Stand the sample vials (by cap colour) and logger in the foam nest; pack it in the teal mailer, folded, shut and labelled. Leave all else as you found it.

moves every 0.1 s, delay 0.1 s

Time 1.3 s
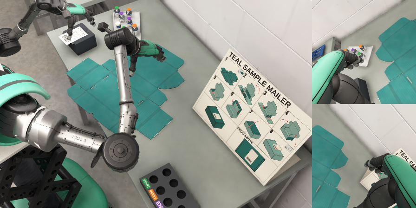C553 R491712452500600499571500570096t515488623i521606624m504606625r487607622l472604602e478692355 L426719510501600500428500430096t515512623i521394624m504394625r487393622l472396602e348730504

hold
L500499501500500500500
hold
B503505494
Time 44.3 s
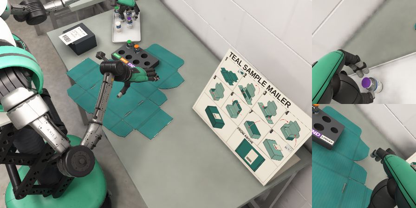C553 R481754462499600499576501565096t515464606i521630607m504630608r488631604l470623586e440727367 L468768589500600500405500469036t515478625i524428626m507428626r490459566l478461559e368725548

Li500507500m500506500
Lt500495500i500507500m500506500
Lt500495500i500507500m500506500
Lt500495500i500507500m500506500
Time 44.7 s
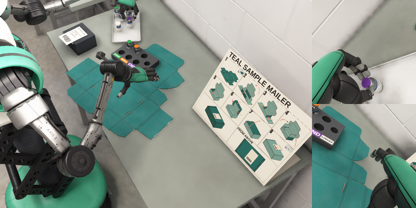C553 R481754462499600499576501565096t515464606i521630607m504630608r488631604l470623586e440727367 L468768589500600500405500469021t515472625i524436626m507436626r490459566l478461559e368725548

Lt500495500i500507500m500506500
Lt500497499i500503499m500502499
Lt500492498i499503498m499503498r500500499l500500499
Lt501487496i499505498m499505497r500500497l501500497
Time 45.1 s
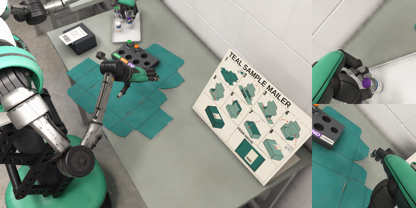C553 R481754462499600499576501565096t515464606i521630607m504630608r488631604l470623586e440727367 L468768589500600500405500469017t515471625i524441626m507439626r490459566l478461559e368725548

Lt501486496i499506498m500506497
Li499507498m500507497r500500497l501499497
Lm500508497r500500497l501499497
hold
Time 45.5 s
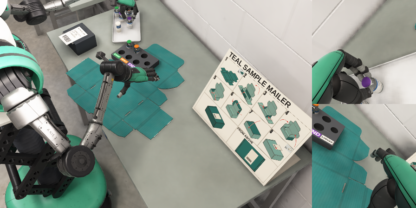C553 R481754462499600499576501565096t515464606i521630607m504630608r488631604l470623586e440727367 L468768589500600500405500469015t515469624i524440626m506438626r490459562l479461556e368725548

Lr500500497l500500498
L500497500
L500480500t502488497r500499497l500499498
L500462500
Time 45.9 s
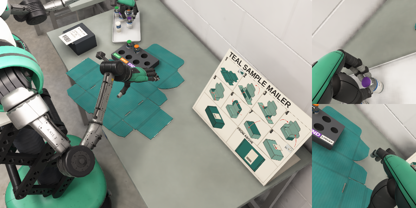C553 R481754462499600499576501565096t515464606i521630607m504630608r488631604l470623586e440727367 L468767589500600500405500469015t515469624i524440626m507438626r490459559l479460553e368725548

L501453498
L502457493r500499498l500499499
L507472478
L512488463
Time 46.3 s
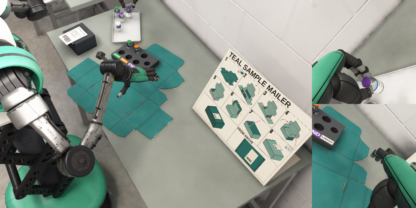C553 R481754462499600499576501565096t515464606i521630607m504630608r488631604l470623586e440727367 L469749587501600500405501468015t515470625i524440626m507439626r490458557l478459551e368721551

L516497452
L517499450
L517501449500501501500e510506488
L517500449
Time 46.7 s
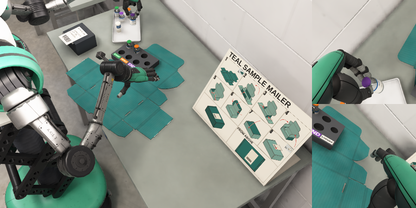C553 R481754462499600499576501565096t515464606i521630607m504630608r488631604l470623586e440727367 L475747567500600500405500469015t515470625i524440626m507439626r490458556l478459551e371725547

L517500449
L517500449
L517500449
L516500451
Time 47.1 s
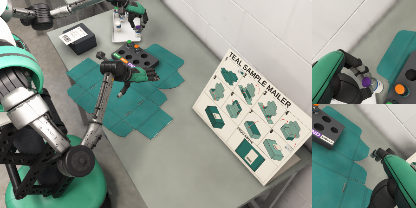C553 R481754462499600499576501565096t515464606i521630607m504630608r488631604l470623586e440727367 L482747546500600500405500469015t515470625i524440626m507439626r490458556l478459551e377727540

L514504457499501499500e512501486
L511511466e507498495
L506522481e501501499
L502528494500500500500
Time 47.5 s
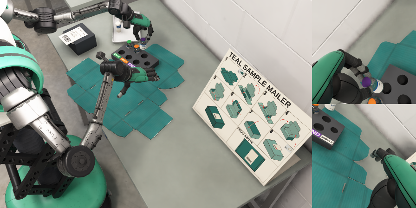C553 R481754462499600499576501565096t515464606i521630607m504630608r488631604l470623586e439727367 L487751529500600500405500470015t515470625i524440626m507439626r490458556l478459551e382727535

L499519499
L499506500
hold
hold
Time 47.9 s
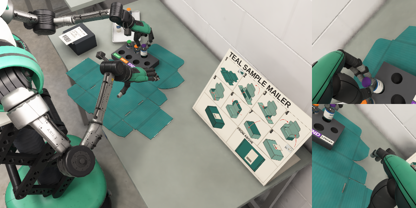C553 R481754462499600499576501565096t515464606i521630607m504630608r488631604l470623586e440727367 L487757528500600500405500470015t515470625i524440626m507439626r490458556l478459551e381729534

L500501501
L501502503
L501503503
L501503503
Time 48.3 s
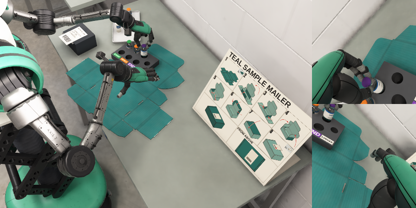C553 R481754462499600499576501565096t515464606i521630607m504630608r488631604l470623586e440727367 L488758529500600500405500470015t515470625i524440626m507439626r490458556l478459551e381729534

L500504502
L500504502
L500504501
L500505500
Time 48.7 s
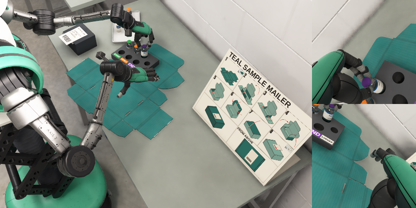C553 R481754462499600499576501565096t515464606i521630607m504630608r488631604l470623586e440727367 L488760530500600500405500470015t515470625i524440626m507439626r490458556l478459551e381729534

L500505500
L500505500
L500504500i498509497m500503499r499499500
L500505500
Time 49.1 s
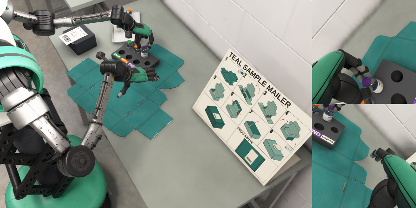C553 R481754462499600499576501565096t515464606i521630607m504630608r488631604l470623586e440727367 L488762530500600500405500470013t515469624i524440626m506442625r490458556l478459551e381729534

L500505500
L499505500
L499505500
L500505500
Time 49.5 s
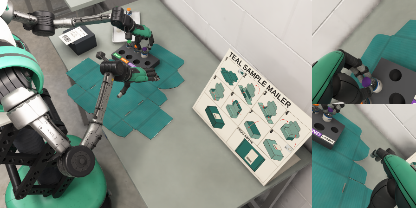C553 R481754462499600499576501565096t515464606i521630607m504630608r488631604l470623586e440727367 L488764530500600500405500470013t515469625i524440626m507442625r490457556l478458551e380730533

L500505500
L500505500
L500504500
hold
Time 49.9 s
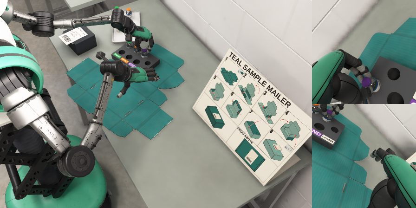C553 R481754462499600499576501565096t515464606i521630607m504630608r488631604l470623586e440727367 L488766530500600500405500470013t515469625i524440626m507442625r490457556l478458551e380730533

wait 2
Lt501494499i499504499m500501500
Lt500499500i500500501m500500501
Lt500501500i500499500m500499500
Lt500501500i500498500m500498500
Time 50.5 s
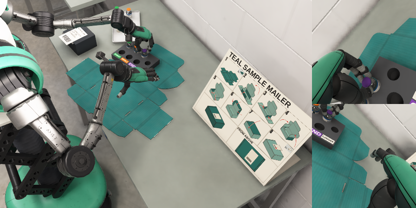C553 R480754462499600499576501565096t515464606i521630607m504630608r488631604l470623586e440727367 L488766529500600500405500470015t515471625i524439627m507442626r490457556l478458551e380730533

Lt500502499i500498499m500497499
Lt500502499i500497499m500496500
Lt500508499i500490499m500488500r500501502l500500502
Lt500511500i499490500m500484501r500502506l500501503
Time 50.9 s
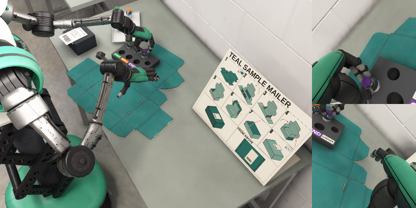C553 R481754462499600499576501565096t515464606i521630607m504630608r488631604l470623586e440727367 L488766530500600500405500470020t515473624i524437625m506439624r490457556l478458551e380730533

Lt500506500r500501505l501502506
Lt500500501m500497500
Lm500502500r500500502l500500503
Lt500498500m500503500r500500502l500500502
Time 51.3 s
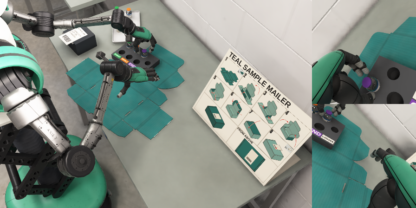C553 R481754462499600499576501565096t515464606i521630607m504630608r488631604l470623586e440727367 L488767530500600500405500470038t515480625i523428626m506426625r490459562l479460557e380731533

Lr500500502
Lr500500502
L500491500l501500501
L500476500
L496470507r500501501
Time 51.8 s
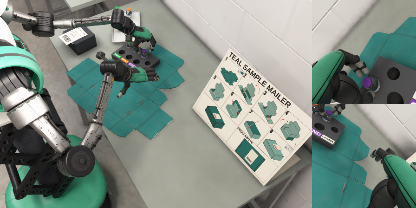C553 R481754462499600499576501565096t515464606i521630607m504630608r488631604l470623586e440727367 L488766530500600500405500470036t515478624i523428626m506428625r490459565l479461559e380730533

L489477520
L483487535
L479495544
L477499549500499500500
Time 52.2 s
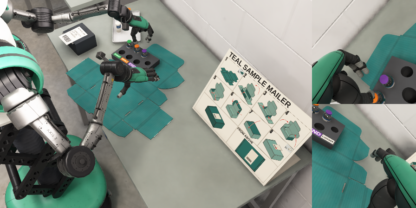C553 R481754462499600499576501565096t515464606i521630607m504630608r488631604l470623586e440727367 L484756538500600500405500470036t515478624i523428626m506428625r490460566l479461559e378728538

L477500550
L476500550
L476501549
L476501549500499501500
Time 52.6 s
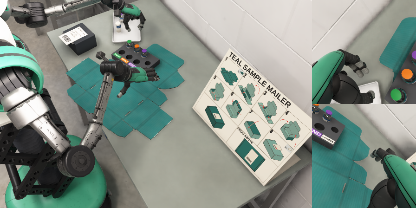C553 R481754462499600499576501565096t515464606i521630607m504630608r488631604l470623586e440727367 L474756559501600500405501469036t515478624i523428626m506428625r490460566l479461559e368727546

L476500550
L477500550e484489515
L476501549
L476500550500499500500
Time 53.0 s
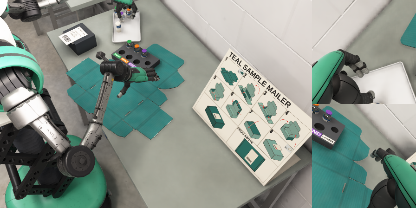C553 R481754462499600499576501565096t515464606i521630607m504630608r488631604l470623586e440727367 L465757580500600500405500468036t515478624i523428626m506428625r490460566l479461559e361724553

L476500550
L477499549
L476500549501499500500
L481500539
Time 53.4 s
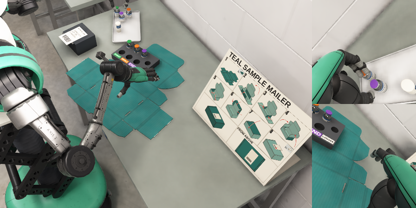C553 R481754462499600499576501565096t515464606i521630607m504630608r488631604l470623586e440727367 L455757601500600499405500468036t515478624i523428626m506428625r490460566l479461559e357719557

L490500519
hold
hold
L500500499500500500500
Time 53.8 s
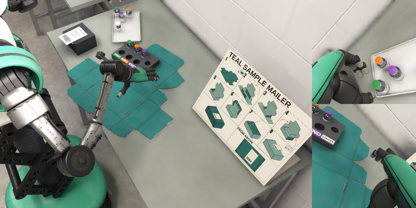C553 R480754462499600499576501565096t515464606i521630607m504630608r488631604l470623586e440727367 L450757612500600500406500467036t515478624i523428626m506428625r490460566l479460559e357717559

hold
L501507500
L502518500
L502525499
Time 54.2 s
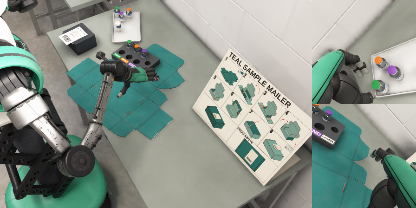C553 R481754462499600499576501565096t515464606i521630607m504630608r488631604l470623586e440727367 L450758612500600500406500467036t515478624i523428626m506428625r490460566l479461559e357717559

L501524500
L500516500
L500507499
hold
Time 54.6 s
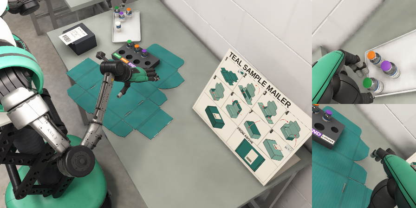C553 R481754462499600499576501565096t515464606i521630607m504630608r488631604l470623586e440727367 L451767611500600500406500467036t515478624i523428626m506428625r490460566l479461559e359719557

L500500500
hold
hold
Lt500496500i500505500m500505500
hold
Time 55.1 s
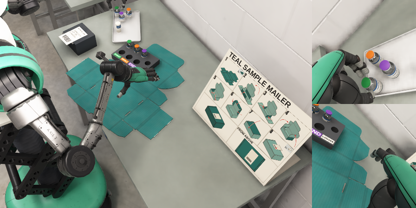C553 R481754462499600499576501565096t515464606i521630607m504630608r488631604l470623586e440727367 L451768611500600500406500467035t515478624i523428626m506428625r490460566l479460559e359719557

Lt500496500i500506500m500505500
Lt500496500i500506500m500505500
Lt500496500i500506500m500505500
Lt500496500i500506500m500505500
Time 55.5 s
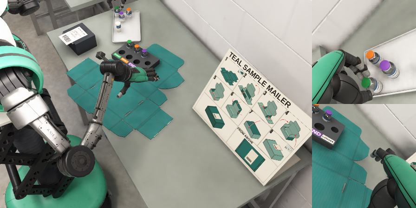C553 R481754462499600499576501565096t515464606i521630607m504630608r488631604l470623586e440727367 L451768611500600500406500467022t515473624i523436626m506435625r490460566l479461559e359719557

Lt500496500i500506500m500505500
Lt500501500i500506500m500501500
Lt500497499i500502499m500501499
Lt500491498i499503498m500503498r500500499l500500499
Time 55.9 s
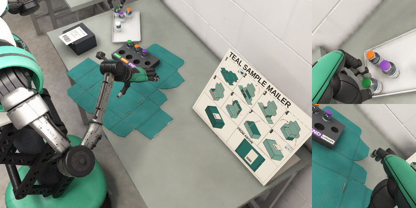C553 R481754462499600499576501565096t515464606i521630607m504630608r488631604l470623586e440727367 L451768611500600500406500467018t515473625i524441626m506439625r490460566l479461559e359719557

Lt501489497r500500497l500500497
Lt501495499i499502499m500501500
Li499504499r500500497l501500498
Lt502495499m500502499r500500497l501499498
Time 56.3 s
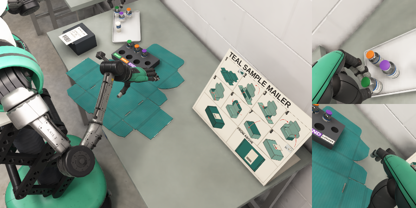C553 R481754462499600499576501565096t515464606i521630607m504630608r488631604l470623586e440727367 L451768611500600500406500467015t515469624i524440626m507439625r490460563l479460557e359719557

Lt502494499i499505499l500499498
Lt502493498i499506498m499503499r500500497l500500498
Ll500500498
L500489500
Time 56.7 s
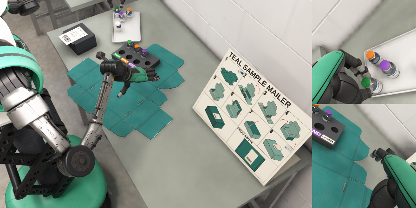C553 R481754462499600499576501565096t515464606i521630607m504630608r488631604l470623586e440727367 L451768611500600500406500467014t515470624i523440626m506440624r490460560l479460554e359719557

L500469500r500499498l500499498
L500455499t501492498
L501453496
L503464485r500499499l500499499
